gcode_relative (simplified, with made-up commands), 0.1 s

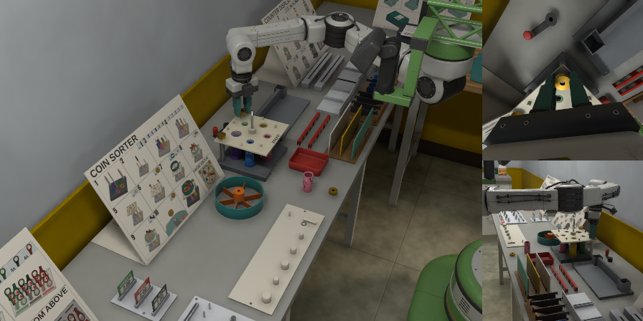R 904 103 130, 0 0 -100, -54 -84 0, 27. Base. Camera 228 1434 1098, 36 -70 -62, -89 -45 -1

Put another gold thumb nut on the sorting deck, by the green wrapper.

G91 G1 X0.1 Y0.4 Z-0.2 A0.0 B0.0 C-11.6 S17.1
